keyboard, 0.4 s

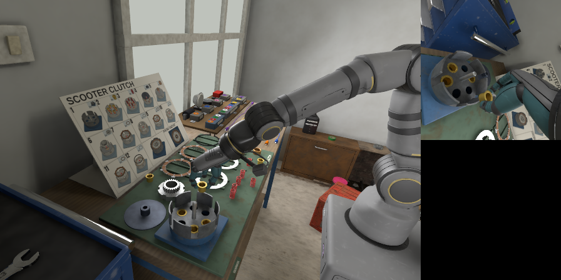R 8 355 457, -6 98 21, -99 -3 -11, 6, tips 13 27 104, 13 54 105, 6 37 56. Base. Camera 1279, 3 45 89, 100 -7 0

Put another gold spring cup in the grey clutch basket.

> a8 f30 s10 e1 x6 index 0 1 0 middle 0 1 -1
